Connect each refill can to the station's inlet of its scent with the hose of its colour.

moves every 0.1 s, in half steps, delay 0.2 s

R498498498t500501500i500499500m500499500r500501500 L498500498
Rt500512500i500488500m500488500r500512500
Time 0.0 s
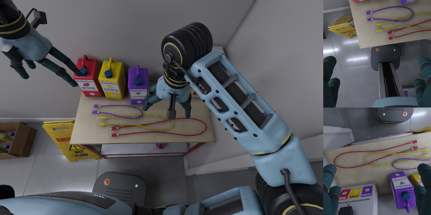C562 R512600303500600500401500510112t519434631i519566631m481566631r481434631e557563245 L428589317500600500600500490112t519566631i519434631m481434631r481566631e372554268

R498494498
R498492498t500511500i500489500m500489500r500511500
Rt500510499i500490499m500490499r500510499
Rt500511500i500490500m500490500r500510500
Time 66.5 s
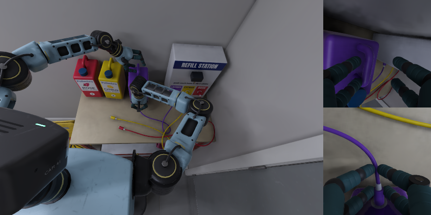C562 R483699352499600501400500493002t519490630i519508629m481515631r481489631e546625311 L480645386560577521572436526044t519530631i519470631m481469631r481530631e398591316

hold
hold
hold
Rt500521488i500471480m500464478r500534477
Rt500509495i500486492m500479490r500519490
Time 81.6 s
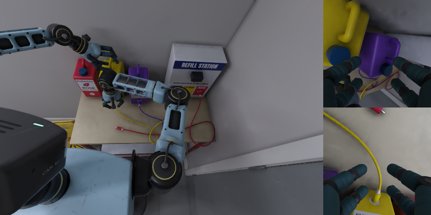C562 R450684344494600499408494462027t519478631i519522631m481522631r481478632e526623321 L444637375561576522572435525044t519530631i519470631m481470631r481530631e362579304

R531498446501454496500 L379498459
R531500446501454496500 L379498457
R531500446501456496500 L379498457
R532502448501456496500 L381498457
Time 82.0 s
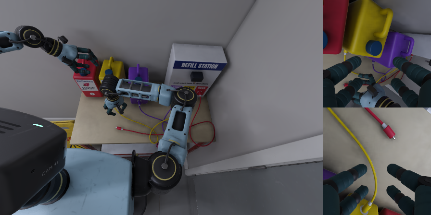C562 R455684334496600499422497437027t519478631i519522631m481522631r481478632e532622319 L423637367561576522572435525044t519530631i519470631m481470631r481530631e346582293

R532504448501456496500 L383496457e436546431
R532510448500454498500 L395498461498500502500e447550439
R531516446500454498500 L414498468
R528524452500458498500 L443500479
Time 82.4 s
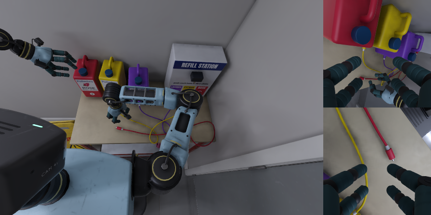C562 R461684325499600499442499418027t519478631i519522631m481522631r481478632e537621317 L402636360561576522572435525044t519530631i519470631m481470631r481530631e333589280

R525532459502466498500 L471500489
R519530473500476498500
R511518483
hold
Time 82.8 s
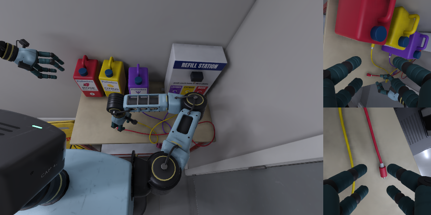C562 R465689318500600500462500408027t519478631i519522631m481522631r481478632e541623315 L394636358561576522572436526044t519530631i519470631m481470631r481530631e330592276

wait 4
L502498498
R502500500 L504498499
L506498499
hold
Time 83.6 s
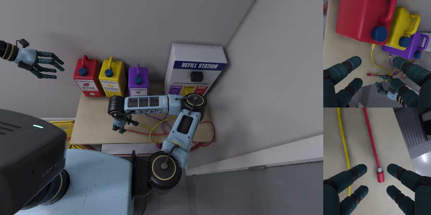C562 R465690317500600500464500407027t519478631i519522631m481522631r481478632e541623315 L394636358560577522572436526044t519530631i519470631m481470631r481530631e330592276

R502500498
hold
hold
R497522495502492500500
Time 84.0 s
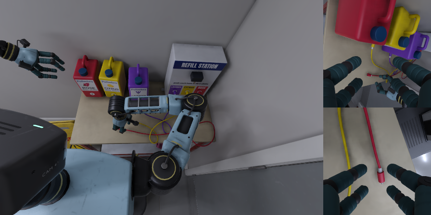C562 R466690318500600500464500407027t519478631i519522631m481522631r481478632e541623315 L395636358560577521572436526044t519530631i519470631m481470631r481530631e331592276

R493544495502484500500
R491564494500480500500
R491570494500482500500
R495564495500488500500e484522501
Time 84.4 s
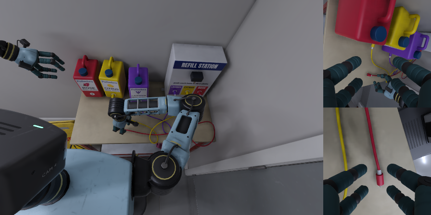C562 R464697317500600500470500404027t518478631i519522631m481522631r481478632e539626315 L395636358560577522572436526044t519530631i519470631m481470631r481530631e331592276

R497552495
R500540498
R502530498
R502518498
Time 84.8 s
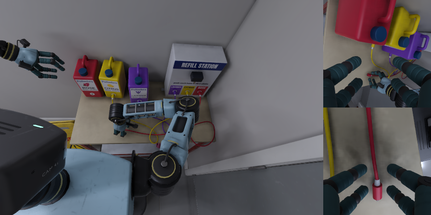C562 R463707317500600500476500403027t519478631i519522631m481522631r481478632e537630315 L395636358560577522572436526044t519530631i519470631m481470631r481530631e331592276

Rt500505500i500495500m500495500r500505500
R502512498
hold
Rt500505500i500495500m500495500r500506500
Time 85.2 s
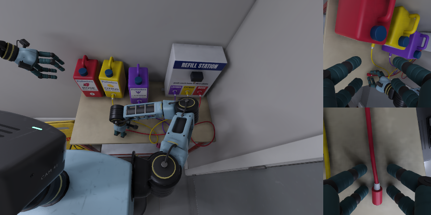C562 R463708317500600500476500403023t519481631i519520631m481520631r481480631e536630315 L395636358560577522572436526044t519530631i519470631m481470631r481530631e331592276

Rt500505500i500495500m500495500
Rt500505500i500495500m500495500r500505500
Rt500505500i500495500m500495500r500505500
Rt500505500i500495500m500495500r500505500
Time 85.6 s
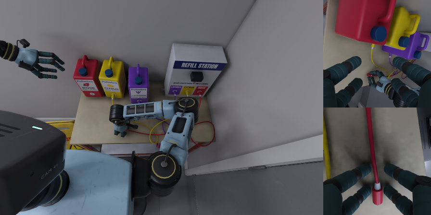C562 R463708317500600501476501403015t519485631i519517631m481516631r481484631e536630315 L395636358560577522572436526044t519530631i519470631m481470631r481530631e331592276

Ri500495500m500499500r500506500
Rt500506498i500491497m500490497r500510497
Rt500519490i500473485m500470485r500530484
Rt500528482i500462471m500457470r500542470
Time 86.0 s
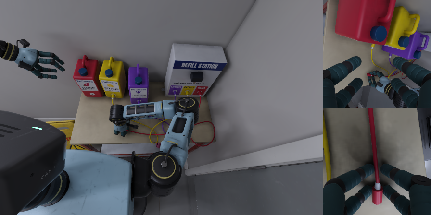C562 R463708317500600501476501403005t519490631i519511631m481516631r481486631e537630315 L395636358560577522572436526044t519530631i519470631m481470631r481530631e331592276

Rt500523486i500468478m500463477r500535477
Rt500520489i500472483m500468482r500531482
Ri500471482m500467481r500532481
Rt500521488i500471481m500466480r500533480
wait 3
Ri500470481
R504508499
R504496499
R504480499
R502460498
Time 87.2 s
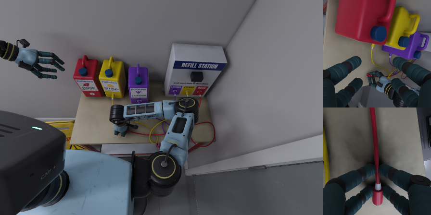C562 R463708317499600500476500403002t519491630i519509630m481514630r481488631e537631315 L395636358560577522572436526044t519530631i519470631m481470631r481530631e331592276

R500444498i500471481
R501440496r500532480
R500446498
R502466498m500467480
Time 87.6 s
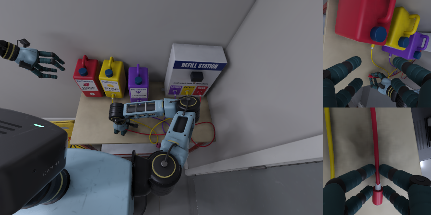C562 R463701317500600500476500403002t519491630i519509630m481514631r481488631e538627315 L395636358560577521572436526044t519530631i519470631m481470631r481530631e331592276

R502484500
hold
hold
hold
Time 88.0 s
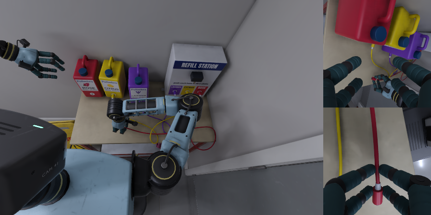C562 R463695317500600500475500403002t519491630i519509630m481514631r481488631e538625316 L395636358560577521572436526044t519530631i519470631m481470631r481530631e331592276

hold
hold
hold
hold
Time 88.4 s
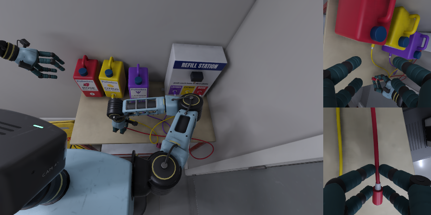C562 R463695317500600500475500403002t519491630i519509630m481514631r481488631e538625316 L395636358560577522572436526044t519530631i519470631m481470631r481530631e331592276

hold
hold
hold
hold
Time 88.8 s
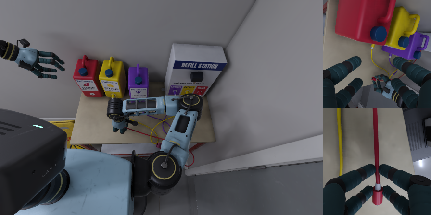C562 R463695317500600500475500403002t519491630i519509630m481514631r481488631e538625316 L395636358560577522572436526044t519530631i519470631m481470631r481530631e331592276

hold
hold
hold
hold
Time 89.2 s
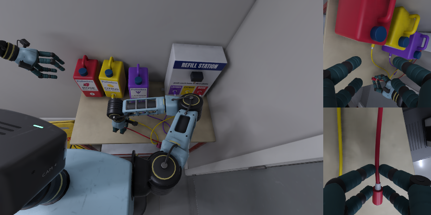C562 R463695317500600500475500403002t519491630i519509630m481514631r481488631e538625316 L395636358560577522572436526044t519530631i519470631m481470631r481530631e331592276

hold
hold
hold
hold
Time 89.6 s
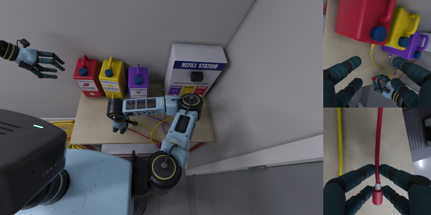C562 R463695317500600500475500403002t519491630i519509630m481514631r481488631e538625316 L395636358560577522572436526044t519530631i519470631m481470631r481530631e331592276

hold
hold
hold
hold
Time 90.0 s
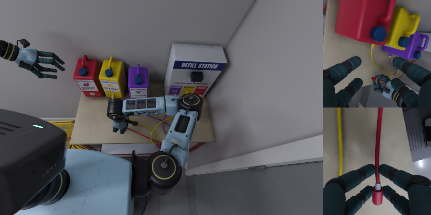C562 R463695317500600500475500403002t519491630i519509630m481514631r481488631e538625316 L395636358560577522572436526044t519530631i519470631m481470631r481530631e331592276

hold
hold
hold
hold
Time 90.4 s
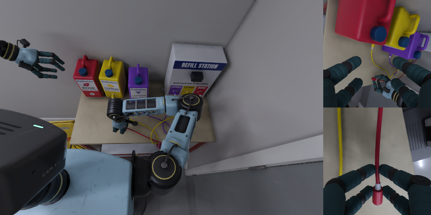C562 R463695317500600500475500403002t519491630i519509630m481514631r481488631e538625316 L395636358560577522572436526044t519530631i519470631m481470631r481530631e331592276

hold
hold
hold
hold
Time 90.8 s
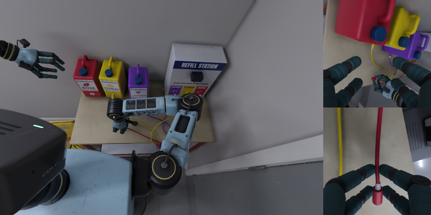C562 R463695317500600500475500403002t519491630i519509630m481514631r481488631e538625316 L395636358560577522572436526044t519530631i519470631m481470631r481530631e331592276

hold
hold
R493478503498506502500
R484458510495514503500
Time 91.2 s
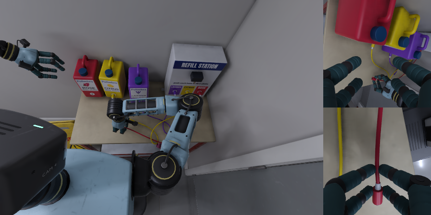C562 R463695317500600500475500403002t519491630i519509630m481514631r481488631e538625316 L395636358560577522572436526044t519530631i519470631m481470631r481530631e331592276

R469450519493526505500
R455456527491534507500
R446466532489540506500
R444474536489542508500
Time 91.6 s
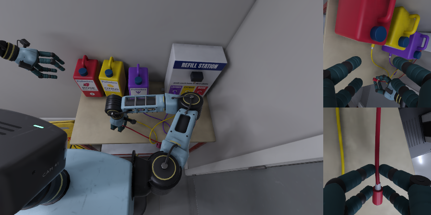C562 R460689319498600497466497406002t519491630i519509630m481514631r481488631e536624317 L395636358560577522572436526044t519530631i519470631m481470631r481530631e331592276

R444482536488542510500
R444486534490542511500e464502510
R444490534490542511500
R444492534492542511500
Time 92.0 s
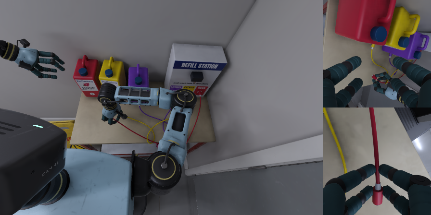C562 R449685326492599491443488418002t519491630i519509630m481514631r481488631e529625320 L395636358560577522572436526044t519530631i519470631m481470631r481530631e330592276

R444496534492542513500
R446500534494542513500
R444506534494540513500
R444512536496540514500
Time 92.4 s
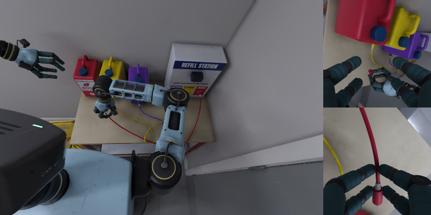C562 R439684332483598488426479436002t519491630i519509630m481514631r481488631e522626321 L395636358560577522572436526044t519530631i519470631m481470631r481530631e330592276

R444518536496542514500
R444524536497542516500
R444530534497542516500
R446536534500542514500
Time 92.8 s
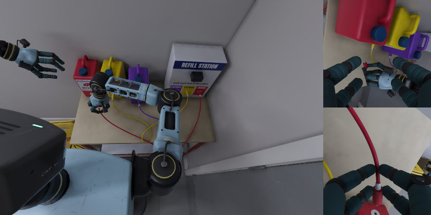C562 R428686339473596490414471458002t519491630i519509630m481514631r481488631e516629321 L395636358560577522572436526044t519530631i519470631m481470631r481530631e330592276

R446542534500540514500
R448546532500536514500
R457546530502528511500
R468540525503518507500
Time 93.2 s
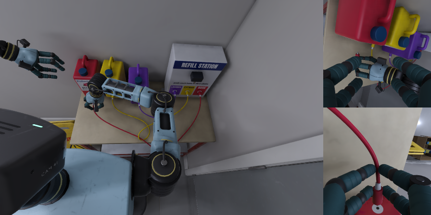C562 R418693345463593497409463481002t519491630i519509630m481514631r481488631e509634319 L395636358560577522572436526044t519530631i519470631m481470631r481530631e330592276

R483526518503510505500
R493512507
hold
hold
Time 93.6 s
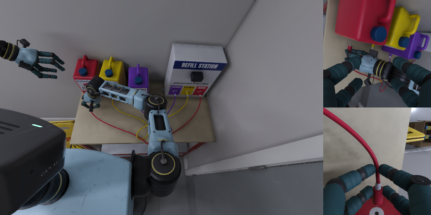C562 R412699350460591501409460490002t519491630i519509630m481514631r481488631e504637318 L395636358560577522572436526044t519530631i519470631m481470631r481530631e330592276

hold
hold
hold
hold
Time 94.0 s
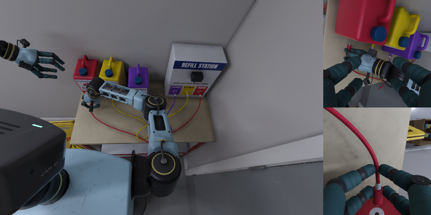C562 R412700350459591502409460490002t519491630i519509630m481514631r481488631e504637318 L395636358560577522572436526044t519530631i519470631m481470631r481530631e330592276

hold
R503496505498500500500
R502496511496498499500
R503494517494496499500
R503494517
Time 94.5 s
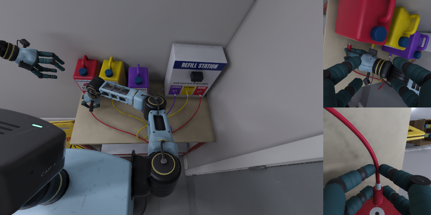C562 R412699351459591501409460490002t519491630i519509630m481514631r481488631e503637318 L395636358560577522572436526044t519530631i519470631m481470631r481530631e330592276

R503496519
R501496518
R501498518
R501498518
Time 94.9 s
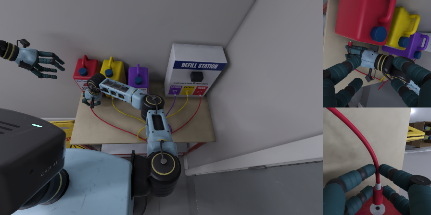C562 R413699354460592498409460490002t519491630i519509630m481514631r481488631e501636318 L395636358560577522572436526044t519530631i519470631m481470631r481530631e330592276

R501498518
R501498518
R502498523
R502498523
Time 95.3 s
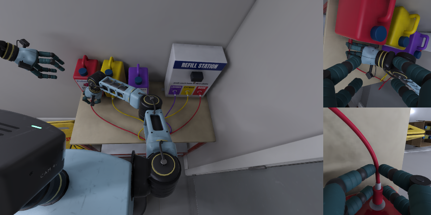C562 R412699357460592498409460490002t519491630i519509630m481514631r481488631e498636318 L395636358560577522572436526044t519530631i519470631m481470631r481530631e331592276

R502498523
hold
hold
hold
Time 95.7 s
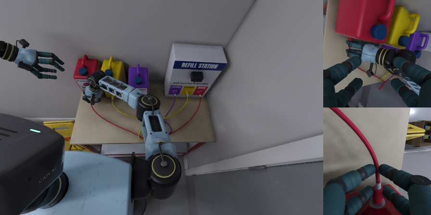C562 R412699358460592497409460490002t519491630i519509630m481514631r481488631e497635318 L395636358560577522572436526044t519530631i519470631m481470631r481530631e331592276

hold
R504498515
R503498519
R503498521
hold
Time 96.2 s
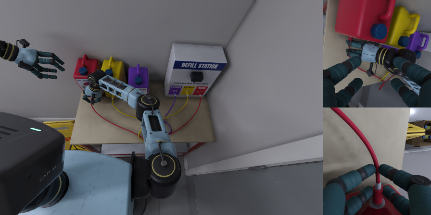C562 R412699359460592497409460490002t519491630i519509630m481514631r481488631e496635318 L395636358560577522572436526044t519530631i519470631m481470631r481530631e331592277

hold
hold
hold
hold
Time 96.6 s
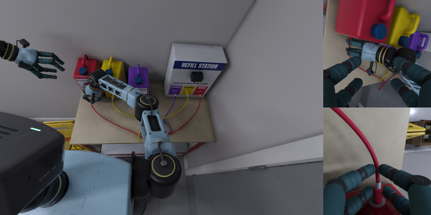C562 R412699359460592498409460490002t519491630i519509630m481514631r481488631e495635317 L395636358560577522572436526044t519530631i519470631m481470631r481530631e331592277

R505496507
R506496501
R507496497
R505496495
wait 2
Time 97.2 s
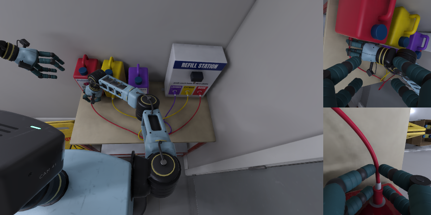C562 R412699359460592498409460490002t519491630i519509630m481514631r481488631e497635318 L395636358560577521572436526044t519530631i519470631m481470631r481530631e331592276

hold
hold
hold
R502496498500500500500t500520489i500472482m500467481r500532481
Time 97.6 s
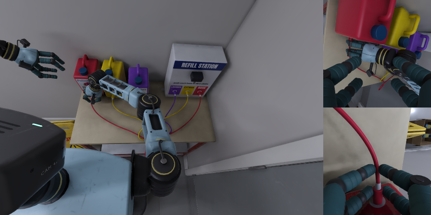C562 R412699359460592498409460490002t519491630i519509630m481514631r481488631e498635318 L395636358560577522572436526044t519530631i519470631m481470631r481530631e330592276

Rt500513492i500480488m500475487r500524487
Rt500500498i500497497m500492496r500506496
Rt500490501i500510501m500505500r500494500
Rt500489502i500512502m500507501r500492501
Rt500489502i500513503m500507501r500492501
Rt500495500i500506501r500495500
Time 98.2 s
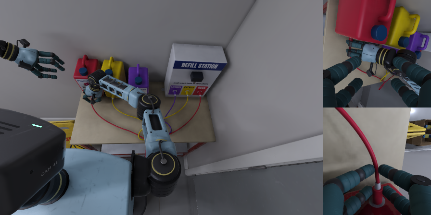C562 R412699359460592498409460490011t519486630i519512629m481516630r481484631e497635318 L395636358560577522572436526044t519530631i519470631m481470631r481530631e330592276

Rt500499500m500501500r500498500
R505496497t500496500i500505500m500505500r500495500
R514476488t500489500i500512500m500512500r500488500
R522450477t500489500
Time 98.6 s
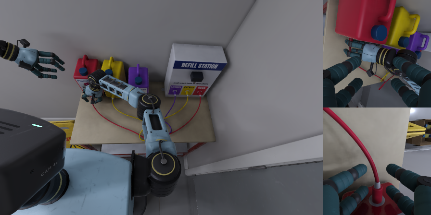C562 R412699359460592498409460490026t519478631i519521631m481521631r481479631e498635318 L395636358560577521572436526044t519530631i519470631m481470631r481530631e330592276

R518420460r500492500
R509398445
R499386433
R495386432
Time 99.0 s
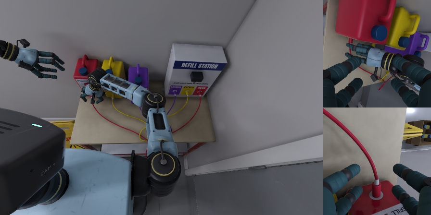C562 R415689355460592499409460490048t519468631i519532631m481532631r481468631e506631320 L395636358560577521572436526044t519530631i519470631m481470631r481530631e330592276

R493400440
R495420453
R499450469
hold
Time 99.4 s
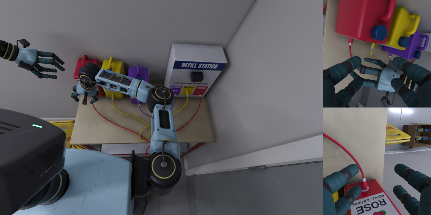C562 R414671344460592499409460490049t519467631i519533631m481533631r481467631e509624322 L395636358561577521572436526044t519530631i519470631m481470631r481530631e330592276

hold
hold
hold
hold
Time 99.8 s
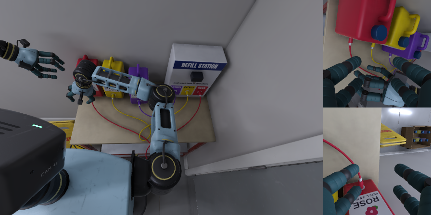C562 R413666342460592499409460490049t519467631i519533631m481533631r481467631e509623323 L395636358560577521572436526044t519530631i519470631m481470631r481530631e331592276

hold
hold
R503498496
hold
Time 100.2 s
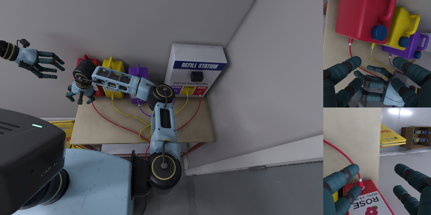C562 R413666341460592498409460490049t519467631i519533631m481533631r481467631e509623323 L395636358560577522572436526044t519530631i519470631m481470631r481530631e330592276

hold
hold
hold
hold
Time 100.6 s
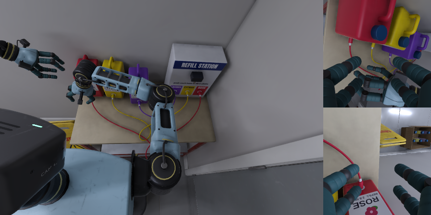C562 R413666341460592498409460490049t519467631i519533631m481533631r481467631e509623323 L395636358560577522572436526044t519530631i519470631m481470631r481530631e330592276

done
